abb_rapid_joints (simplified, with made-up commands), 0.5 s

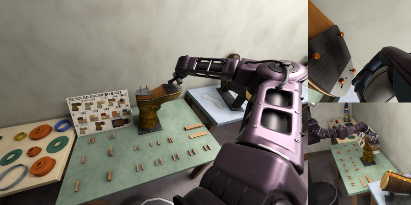R joints -42 113 39 100 59 -66 42, 520 -450 363, -3 -44 -90, 97 -21 7, 0, tips 17 37 67, 14 41 105, 5 36 63, -8 34 56, -18 33 50. Torso joints 632. Base. Camera 124 -45 682, 66 -38 -65, -50 -87 0
MoveAbsJ [-42.2,112.9,39.4,99.6,58.7,-65.7,41.7], v10, fine, tool0;
g_MoveTo 0.0;
Set_thumb [17.3,36.7,67.5];
Set_index [14.3,40.8,104.8];
Set_middle [5.0,36.3,62.5];
Set_ring [-8.2,34.1,55.7];
Set_little [-18.4,32.6,50.3];
Set_torso [631.5];
Set_base [0.0,0.0,0.0];

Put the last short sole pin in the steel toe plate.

MoveAbsJ [-43.8,117.8,38.6,96.6,61.7,-68.6,39.7], v40, fine, tool0;
Set_thumb [17.3,36.7,67.1];
Set_index [14.2,40.5,105.0];
Set_middle [5.0,36.4,62.0];
Set_ring [-8.2,34.1,55.6];
Set_little [-18.8,32.6,50.7];
